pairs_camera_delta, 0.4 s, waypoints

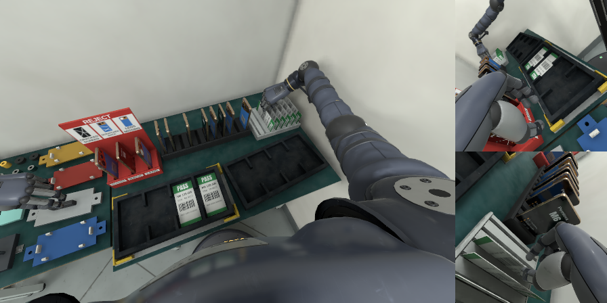R 187 -200 796, -12 31 94, -94 28 -21, 4, tips 15 33 124, 16 61 125, 6 44 74, -10 40 66, -21 40 59. L -475 142 455, 16 46 87, -97 24 5, 28, tips 15 -26 125, 23 -68 125, 6 -68 125, -10 -40 66, -21 -39 60. Base. Camera 674, 0 -52 -85

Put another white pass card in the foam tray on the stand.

R: position x=-1 y=+8 z=+18 rotation rx=+0.4 ry=+0.0 rz=+0.0 grip=-4 thumb thumb_x=+0 thumb_y=+8 thumb_z=+0 index index_x=+0 index_y=-7 index_z=+0 middle middle_x=+0 middle_y=+0 middle_z=+0 ring ring_x=+0 ring_y=+0 ring_z=+0 little little_x=+0 little_y=+0 little_z=+1 | L: position x=+0 y=+0 z=+0 grip=+1 thumb thumb_x=+0 thumb_y=+0 thumb_z=+0 index index_x=+0 index_y=+0 index_z=+0 middle middle_x=+0 middle_y=+0 middle_z=+0 little little_x=+0 little_y=+0 little_z=+0 | base forward=+0 left=+0 turn_left=+0.0
